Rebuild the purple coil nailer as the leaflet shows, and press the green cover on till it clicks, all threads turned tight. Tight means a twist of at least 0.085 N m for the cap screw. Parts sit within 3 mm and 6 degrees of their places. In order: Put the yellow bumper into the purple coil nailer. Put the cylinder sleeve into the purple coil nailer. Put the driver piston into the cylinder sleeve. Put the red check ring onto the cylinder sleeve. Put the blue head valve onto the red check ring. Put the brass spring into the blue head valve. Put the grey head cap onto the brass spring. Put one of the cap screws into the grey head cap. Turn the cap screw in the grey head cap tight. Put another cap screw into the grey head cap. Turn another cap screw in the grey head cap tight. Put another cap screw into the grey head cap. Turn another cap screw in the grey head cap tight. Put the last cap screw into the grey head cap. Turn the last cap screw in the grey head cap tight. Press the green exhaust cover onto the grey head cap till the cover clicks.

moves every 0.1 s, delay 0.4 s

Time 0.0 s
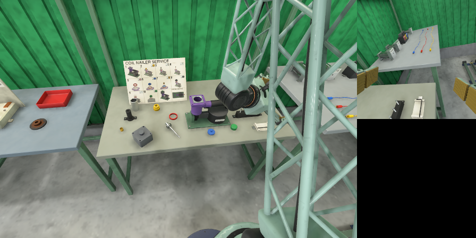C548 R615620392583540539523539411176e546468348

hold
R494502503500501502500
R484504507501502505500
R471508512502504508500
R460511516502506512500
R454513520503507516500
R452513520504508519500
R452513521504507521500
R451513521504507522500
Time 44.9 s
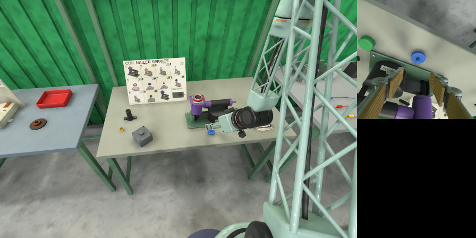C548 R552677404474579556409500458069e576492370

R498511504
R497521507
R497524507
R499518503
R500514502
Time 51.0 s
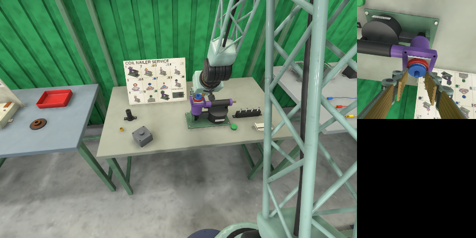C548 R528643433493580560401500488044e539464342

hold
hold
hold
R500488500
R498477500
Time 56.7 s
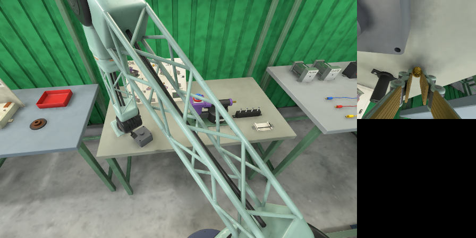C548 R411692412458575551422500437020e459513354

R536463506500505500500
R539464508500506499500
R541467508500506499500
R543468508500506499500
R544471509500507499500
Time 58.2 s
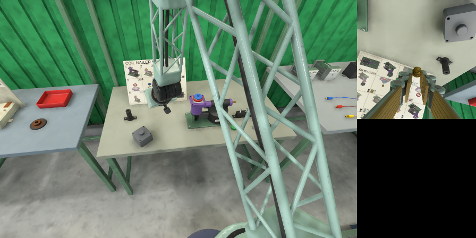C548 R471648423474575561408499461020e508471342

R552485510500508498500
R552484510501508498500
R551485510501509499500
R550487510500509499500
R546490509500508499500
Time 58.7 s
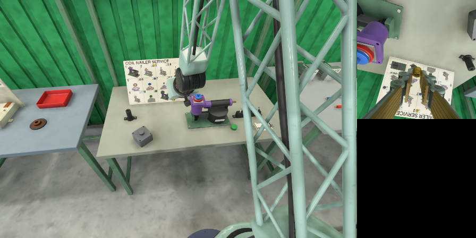C548 R496641427480575563404499472020e522465339

R534498507
R520505505501504498500
R508505503
hold
R500500500
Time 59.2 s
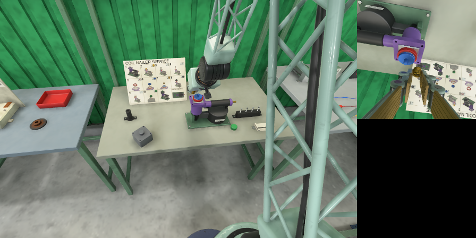C548 R524633432490575565401499486020e539460335

hold
hold
hold
R500502500499500501500
R500504500
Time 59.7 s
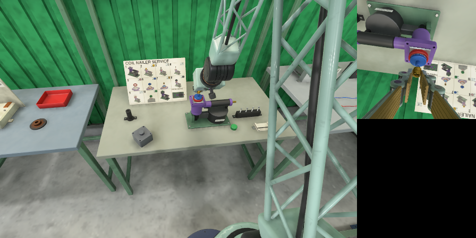C548 R528634433493575566401501489020e539461336

R501505501
R501505501
R500505500499500500500
R500505499
R500505500
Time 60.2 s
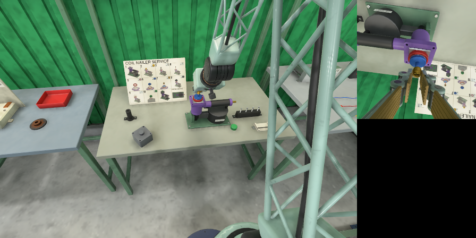C548 R528636433492575565401500489020e539461338

R500505500
R500505500
R500505499
R500505500
hold
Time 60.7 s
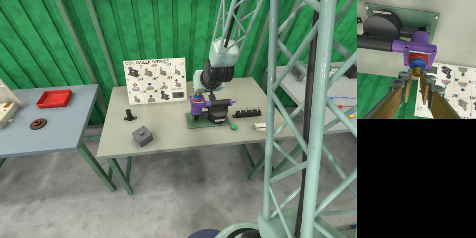C548 R528639433492576565401500489020e539463340

hold
hold
hold
R500500500
R500500500
hold
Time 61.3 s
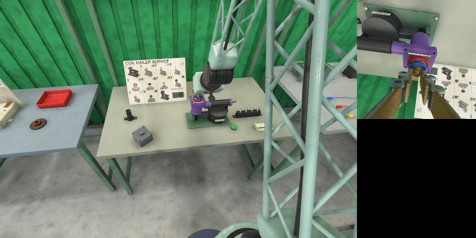C548 R528640433492576565401500489020e539464342

hold
hold
hold
R500500500500500500515
hold
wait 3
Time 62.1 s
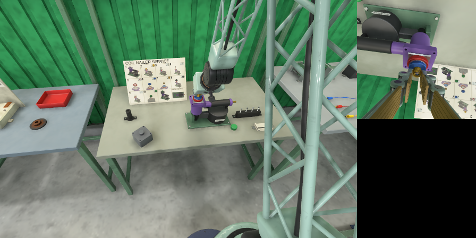C548 R528640433492576565401500489020e539464342

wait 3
R500489500
R499477499
R491472494500498500500
R480478490500495500500
R467495485500492500500
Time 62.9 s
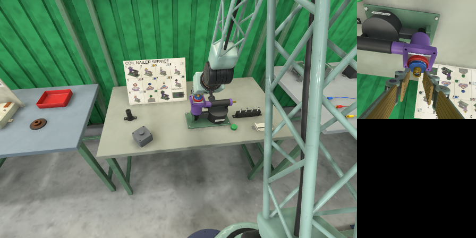C548 R528640433492576565401500489035e539464341

R459512480499491500500
R456523479499490500500
R457525478500489501500
R458526478500489501500
R457527478499489501540
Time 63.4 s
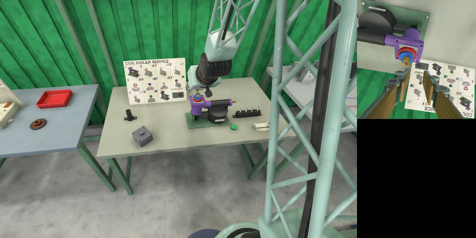C548 R515632427487576563402500479035e534458331

R456526477499489501540
R458526479499489501540
R458526478499489501540
R458527478498489501540
R457526478498489501540
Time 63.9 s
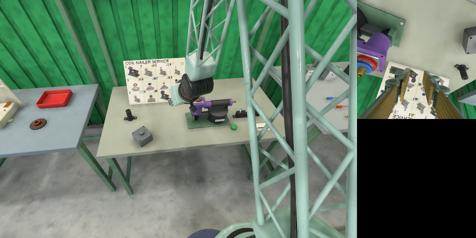C548 R494645416477576560407501463035e523464339

R457526479499489501540
R458527478499489501500
R459527479499490501500
R461528480499490501500
R465527482499491501500
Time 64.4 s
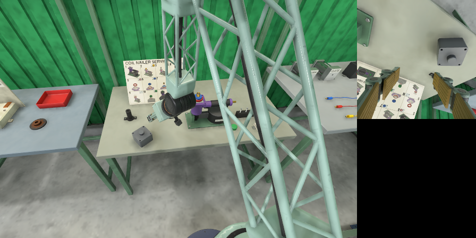C548 R469660403466577553416501445102e503477348

R477524488499494501500
R488519493499496501500
R497510498
R500504500
hold
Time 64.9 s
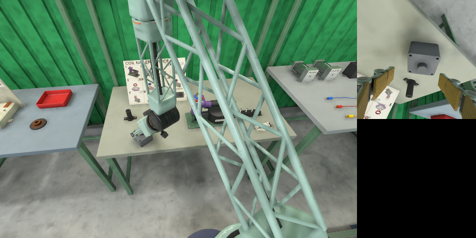C548 R450674393459578547425501433113e486490353

hold
R497508504
R494515506
R495518505
R498515502
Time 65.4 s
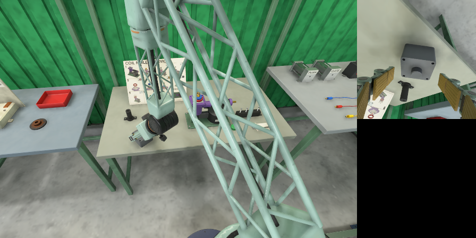C548 R449677393457578546427500432113e485493355

R499513501
R499514501
R500512500
R500511500
hold
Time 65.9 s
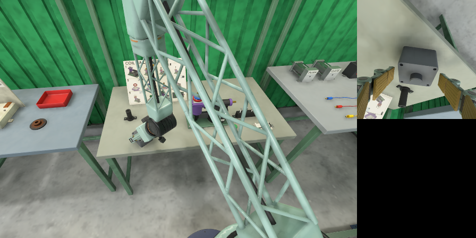C548 R447684395457578546427500432113e482500359

hold
hold
R500500500500500500463
hold
hold
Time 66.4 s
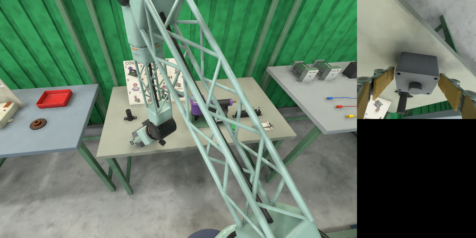C548 R447689395457578546427500432113e479506363

hold
hold
hold
hold
hold
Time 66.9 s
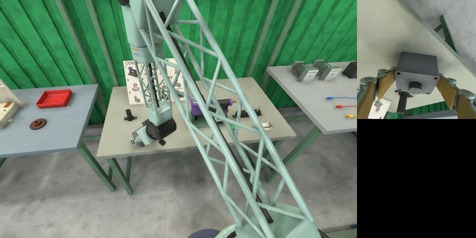C548 R447689395457578546427500432087e479506363

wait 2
R502489501
R505477502500501500500
R510462504500502500500
R515453507500503500500
R519449509500504500500
R520449510500505500500
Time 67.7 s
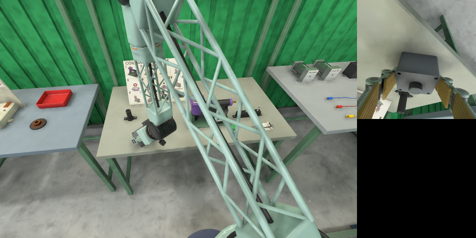C548 R448688395457578546427500432087e480505362

R521451511501505500500
R521451510501505500500
R524452511501506501500
R527455513501507500500
R531458515501507500500
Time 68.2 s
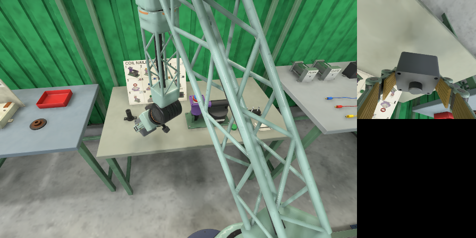C548 R457662399461578548422499437087e499476344

R534463517501508500500
R539469520501509500500
R542474521501510500500
R545481523501511500500
R547487523502512499500
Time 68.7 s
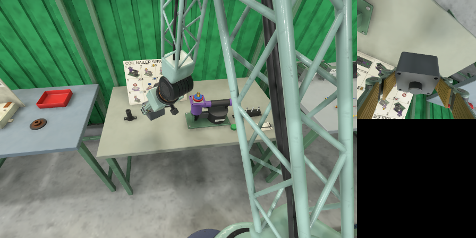C548 R472638406466578552416499446087e517458327

R548493524502512499500
R548497523501512499500
R549499524501512499500
R548499524501512499500
R547500523501512499500
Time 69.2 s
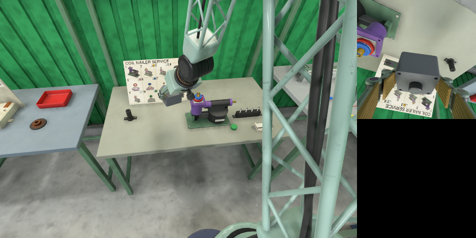C548 R496628417476578558407499463087e530454323

R543503521501511499500
R530507515501508499500
R517509508
R507506503501502498500
hold
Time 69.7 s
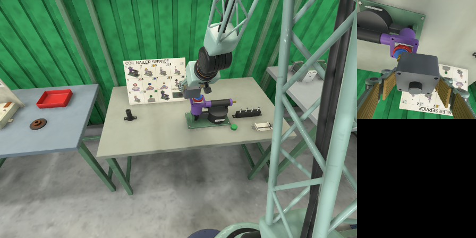C548 R521628430487578561402498482087e540455328

hold
hold
R500500500
R500502499
R500503499501501501500
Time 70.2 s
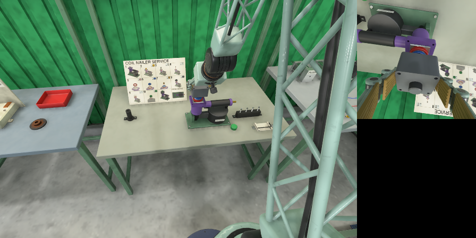C548 R528631433492578562401500487087e540457332

R500504499
R500504500500500500500
R499505500
R500504500
R500503500
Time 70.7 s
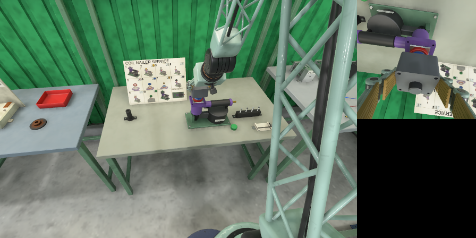C548 R528632433492578563401499488087e540458333

R500504499
R500504499
R500504500
R500504500
R500504500
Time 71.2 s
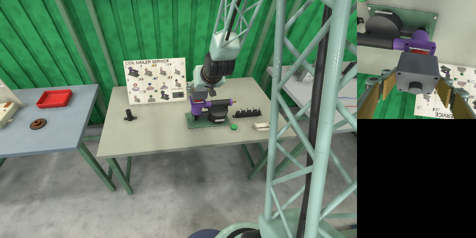C548 R528635433492578562401499488087e540460335

R500504499
R500504499
R500504499
R500504500
R500503500
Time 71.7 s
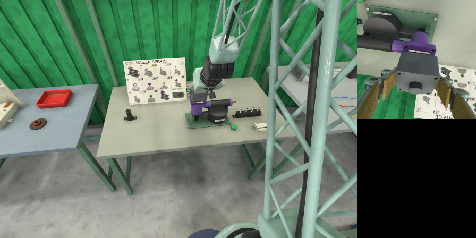C548 R528638433492578563401499488087e539462339

R500504500
R500504499
R500504499
R500504499
R500504499
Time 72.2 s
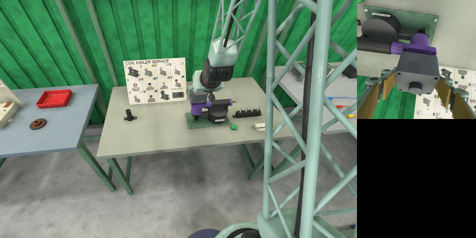C548 R528640433492578563401499488087e539464341

R500504500
R500503499
R500502500
hold
hold
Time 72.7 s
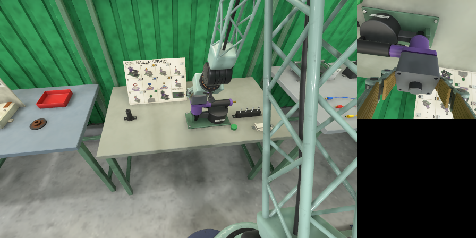C548 R528644433492578562401500488087e539466344

R500499500
hold
R500499500500500500500
hold
hold
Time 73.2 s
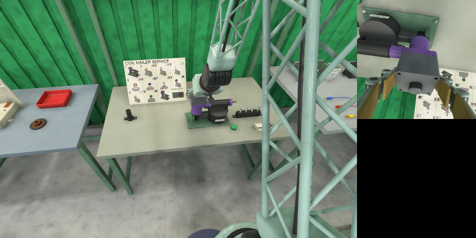C548 R528644433492577563401500488087e539466345

hold
hold
hold
R500500500500500500515
hold
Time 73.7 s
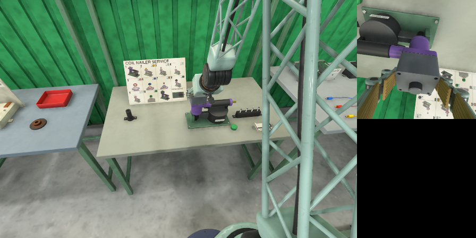C548 R528644433492577563401500488087e538466345

hold
hold
hold
hold
R500490500
R500478499
